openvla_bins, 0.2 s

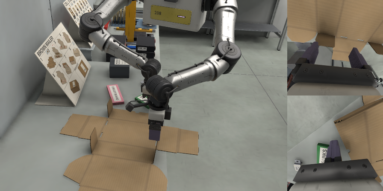R 40 37 1288, 4 87 49, -42 46 -78, 0. L 46 122 1034, -4 84 53, 16 -52 84, 88. Base. Camera 762, 5 -84 -53

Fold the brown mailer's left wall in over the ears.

142 132 127 126 94 123 1 127 150 119 128 128 128 239 128 128 128
